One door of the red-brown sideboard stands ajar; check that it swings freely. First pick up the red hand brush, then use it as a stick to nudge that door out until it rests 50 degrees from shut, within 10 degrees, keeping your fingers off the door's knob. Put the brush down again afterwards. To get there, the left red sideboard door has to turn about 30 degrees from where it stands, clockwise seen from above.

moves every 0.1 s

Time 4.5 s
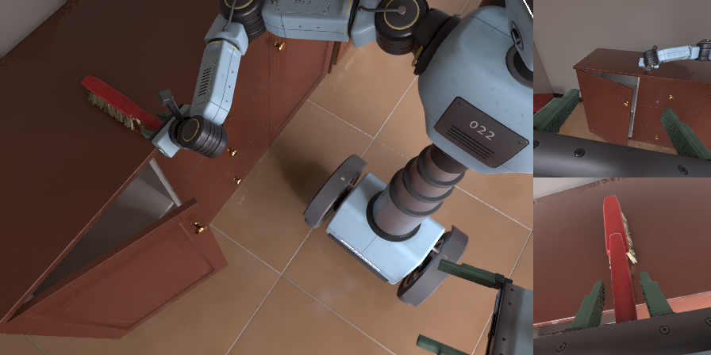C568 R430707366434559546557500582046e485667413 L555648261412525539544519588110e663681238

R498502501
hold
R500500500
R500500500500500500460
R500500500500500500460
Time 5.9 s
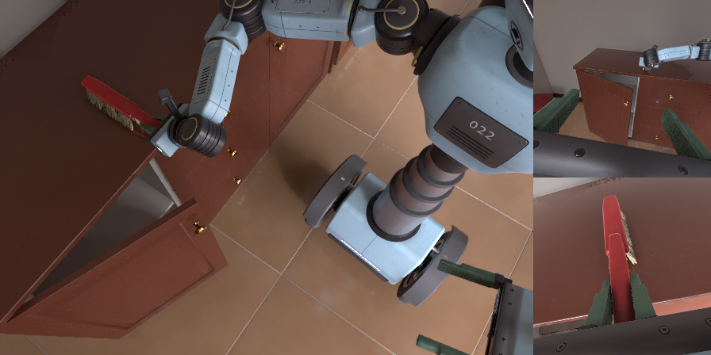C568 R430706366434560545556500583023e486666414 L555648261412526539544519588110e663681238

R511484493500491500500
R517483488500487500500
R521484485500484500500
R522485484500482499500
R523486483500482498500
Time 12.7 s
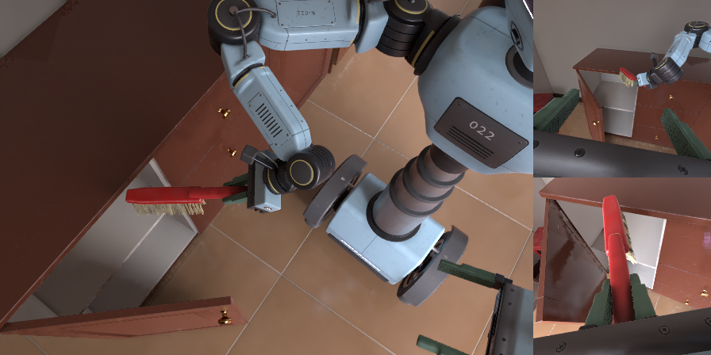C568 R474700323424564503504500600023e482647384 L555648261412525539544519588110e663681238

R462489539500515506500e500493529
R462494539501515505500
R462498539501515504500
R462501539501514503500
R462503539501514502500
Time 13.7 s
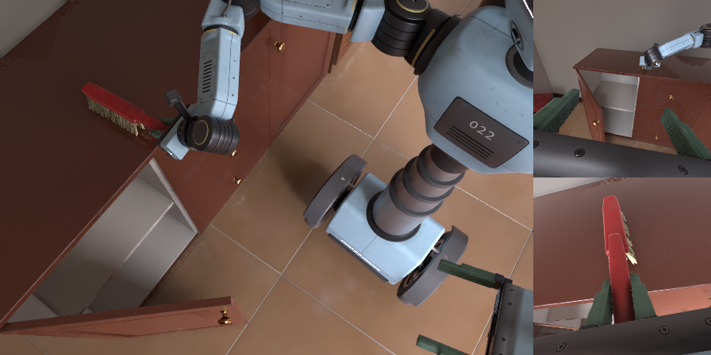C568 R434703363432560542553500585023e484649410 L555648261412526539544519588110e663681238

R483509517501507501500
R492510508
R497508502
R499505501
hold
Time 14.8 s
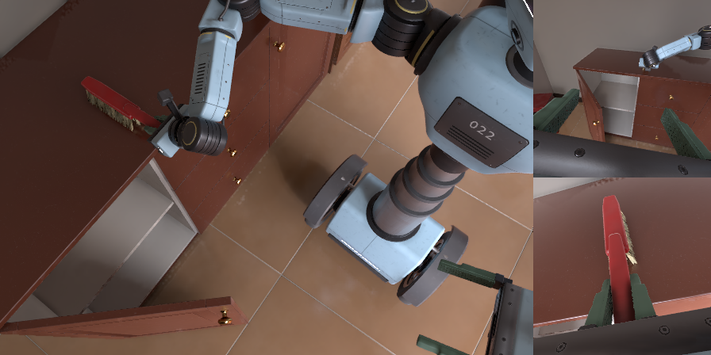C568 R430707367433559546557500582023e483651410 L555648261412525539544519588110e663681238

hold
hold
hold
hold
hold
R502496499500499499507
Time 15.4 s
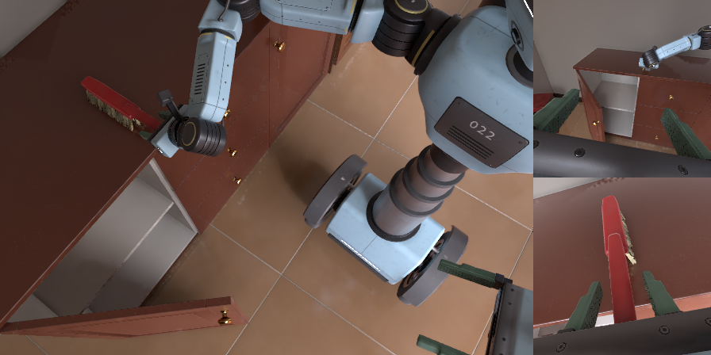C568 R430707367434559546558500582055e483651410 L555648261412525539544519588110e663681238

R505491496500497499500
R509481492499494498521
R515470487498491497500
R519462484498489497518
R520460483498488497500
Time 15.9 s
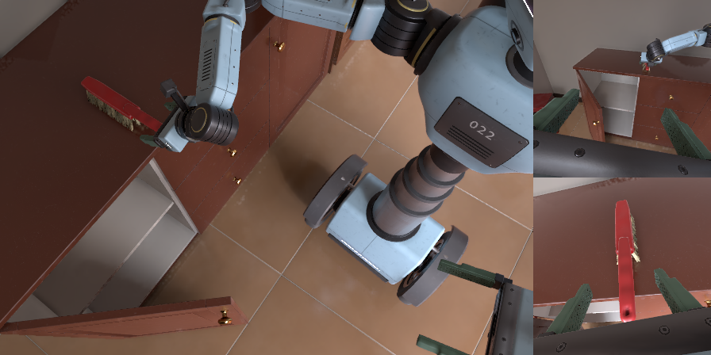C568 R436695361431562536546500589091e485647414 L555648261412525539544519588110e663681238

R517466485498490497508
R511476489499493497500e502490503
R506487494500496498500
hold
hold
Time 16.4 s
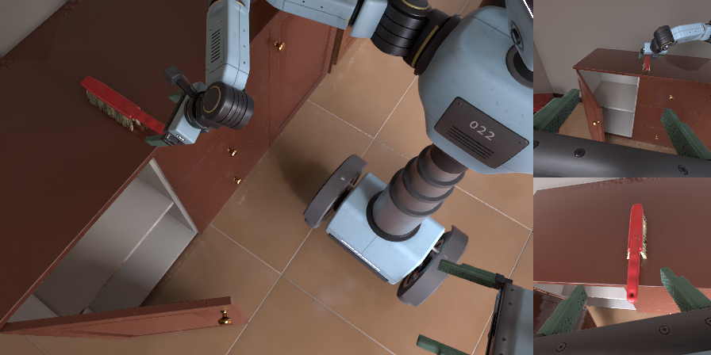C568 R442684356430566527536500593099e486644416 L555648261412525539544519588110e663681238

R500500500
hold
hold
hold
hold
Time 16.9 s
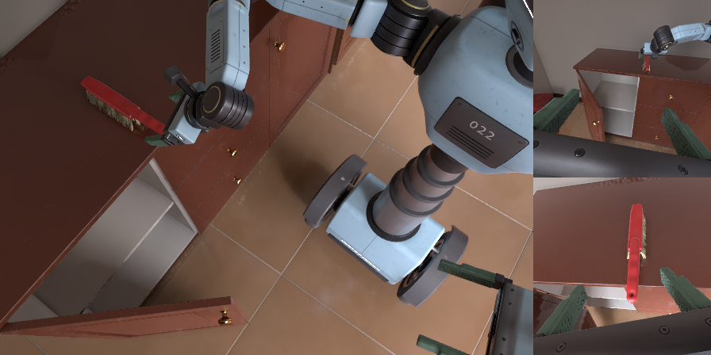C568 R442684356430566527536500593099e486644416 L555648261412525539544519588110e663681238

hold
hold
hold
hold
hold
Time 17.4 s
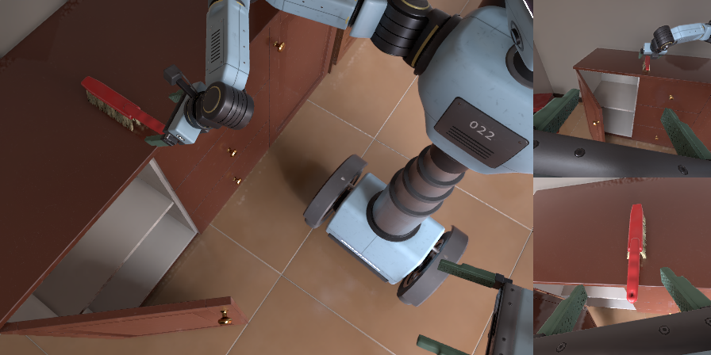C568 R442684356430566527536500593099e486644416 L555648261412525539544519588110e663681238

done
